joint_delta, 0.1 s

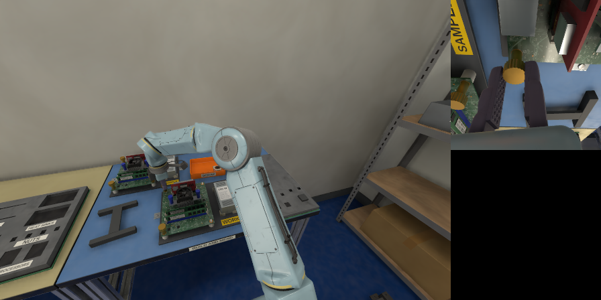R joints -3 40 43 81 -52 82 -81, 565 266 47, 0 0 -100, -96 -27 0, 21. Torso joints 386. Camera 26 160 527, 81 -23 -53, -28 -96 0

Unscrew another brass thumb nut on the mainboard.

R527515546500460517267479
